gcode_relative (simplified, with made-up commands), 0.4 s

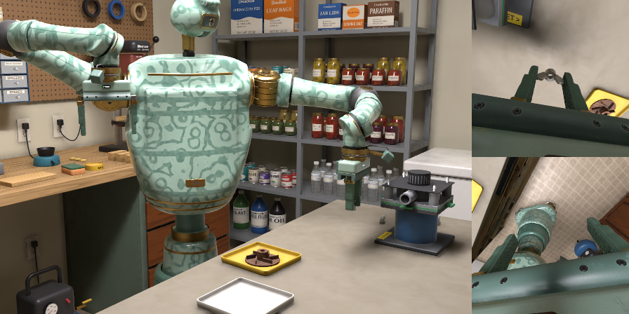R 362 -242 332, 0 0 -100, 0 -100 0, 110. L 430 382 123, 0 0 -100, 70 -72 0, 39. Base. Camera 1687 -214 493, -96 21 -18, 22 98 0

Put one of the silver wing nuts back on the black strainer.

T2 G91 G1 X-2.5 Y48.4 Z83.0 A-0.2 B0.1 C9.9 S33.2
